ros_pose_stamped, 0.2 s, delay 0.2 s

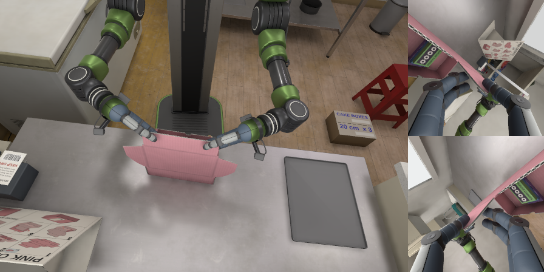R 614 -129 1051, 37 77 -52, -62 -20 -75, 21, tips 0 -20 146, 12 18 147, -12 18 146. L 640 39 1052, 11 -85 -52, 53 -39 75, 21, tips 0 20 146, 12 -19 147, -12 -18 147. Base. Camera 955 -34 1624, -51 8 -85, 2 100 8
right_pose: {position: {x: 0.6137, y: -0.1291, z: 1.0513}, orientation: {x: -0.776, y: 0.395, z: 0.012, w: 0.492}}
right_gripper: {position: 0.0208}
right_thumb: {thumb_x: 0.0000, thumb_y: -0.0197, thumb_z: 0.1456}
right_index: {index_x: 0.0115, index_y: 0.0185, index_z: 0.1465}
right_middle: {middle_x: -0.0115, middle_y: 0.0179, middle_z: 0.1465}
left_pose: {position: {x: 0.6400, y: 0.0390, z: 1.0518}, orientation: {x: 0.828, y: 0.267, z: -0.090, w: 0.484}}
left_gripper: {position: 0.0213}
left_thumb: {thumb_x: 0.0000, thumb_y: 0.0199, thumb_z: 0.1458}
left_index: {index_x: 0.0115, index_y: -0.0189, index_z: 0.1470}
left_middle: {middle_x: -0.0115, middle_y: -0.0181, middle_z: 0.1467}
base: {forward: 0.0000, left: 0.0000, turn_left: 0.000}

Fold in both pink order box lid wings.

right_pose: {position: {x: 0.5853, y: -0.1248, z: 1.0271}, orientation: {x: -0.850, y: 0.134, z: -0.252, w: 0.443}}
right_gripper: {position: 0.0196}
right_thumb: {thumb_x: 0.0000, thumb_y: -0.0193, thumb_z: 0.1453}
right_index: {index_x: 0.0115, index_y: 0.0177, index_z: 0.1466}
right_middle: {middle_x: -0.0115, middle_y: 0.0177, middle_z: 0.1466}
left_pose: {position: {x: 0.6121, y: 0.0445, z: 1.0277}, orientation: {x: 0.858, y: -0.004, z: 0.181, w: 0.481}}
left_gripper: {position: 0.0085}
left_thumb: {thumb_x: 0.0000, thumb_y: 0.0185, thumb_z: 0.1450}
left_index: {index_x: 0.0115, index_y: -0.0172, index_z: 0.1462}
left_middle: {middle_x: -0.0115, middle_y: -0.0182, middle_z: 0.1461}
